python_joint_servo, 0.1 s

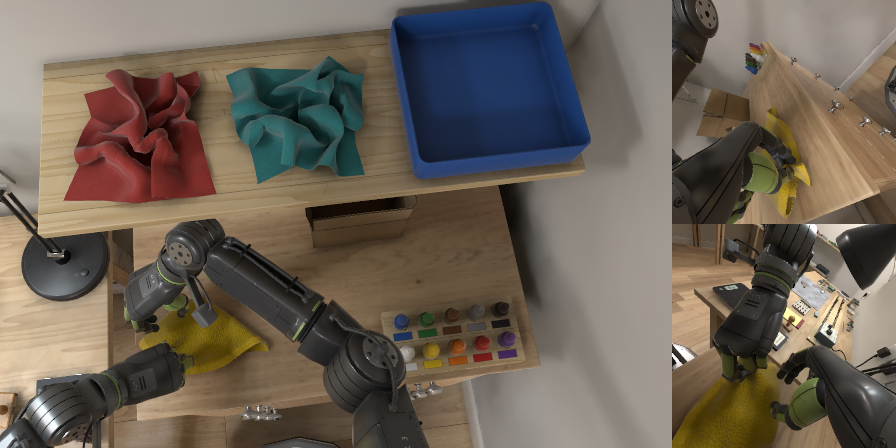R joints 63 1 -58 54 83 -80 -53, 497 83 68, -14 -2 -99, -14 99 0, 33, tips 15 23 124, 24 71 125, 6 71 125, -9 40 66, -21 40 59. L joints 41 48 -63 115 63 -50 -41, 424 99 27, 37 -1 -93, 1 100 -1, 1, tips 14 -39 124, 25 -53 125, 6 -57 124, -10 -43 56, -22 -42 51. Torso joints 470. Base. Camera 277 -144 1044, 31 -8 -95, -22 -98 1
right.servo_j([1.091, 0.011, -1.011, 0.950, 1.457, -1.398, -0.922])
right.gripper.move(0.033)
right.move_thumb(0.015, 0.023, 0.124)
right.move_index(0.024, 0.071, 0.125)
right.move_middle(0.006, 0.071, 0.125)
right.move_ring(-0.009, 0.040, 0.066)
right.move_little(-0.021, 0.040, 0.059)
left.servo_j([0.722, 0.843, -1.096, 2.007, 1.094, -0.865, -0.721])
left.gripper.move(0.001)
left.move_thumb(0.014, -0.039, 0.124)
left.move_index(0.025, -0.053, 0.125)
left.move_middle(0.006, -0.057, 0.124)
left.move_ring(-0.010, -0.043, 0.056)
left.move_little(-0.022, -0.042, 0.051)
torso.move(0.470)
base.move(0.000, 0.000, 0.000)

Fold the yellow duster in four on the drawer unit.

right.servo_j([1.071, -0.006, -1.021, 0.950, 1.440, -1.373, -0.917])
right.move_index(0.023, 0.071, 0.125)
right.move_ring(-0.010, 0.040, 0.065)
left.servo_j([0.722, 0.842, -1.096, 2.006, 1.093, -0.866, -0.722])
left.gripper.move(0.000)
left.move_thumb(0.019, -0.068, 0.110)
left.move_index(0.020, -0.039, 0.119)
left.move_middle(0.005, -0.046, 0.119)
left.move_little(-0.021, -0.041, 0.051)
